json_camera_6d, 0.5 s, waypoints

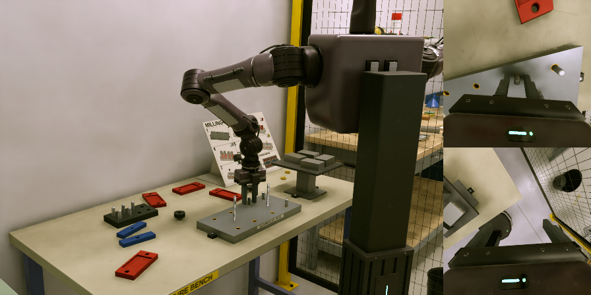R 642 -70 1881, -2 97 25, 95 -6 31, 110. L 103 196 1675, -2 97 25, 89 -10 44, 30. Base. Camera 1500, 1 -97 -25
{"right": {"position": [0.642, -0.070, 1.881], "rotation": [-0.311, -0.241, 0.919, 0.950, -0.060, 0.306], "gripper": 0.110}, "left": {"position": [0.103, 0.196, 1.675], "rotation": [-0.453, -0.232, 0.861, 0.892, -0.101, 0.442], "gripper": 0.030}, "base": [0.000, 0.000, 0.000]}

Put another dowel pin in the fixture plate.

{"right": {"position": [0.642, -0.071, 1.881], "rotation": [-0.311, -0.241, 0.919, 0.950, -0.061, 0.306], "gripper": 0.110}, "left": {"position": [0.092, 0.125, 1.656], "rotation": [-0.430, -0.236, 0.872, 0.903, -0.096, 0.419], "gripper": 0.030}, "base": [0.000, 0.000, 0.000]}
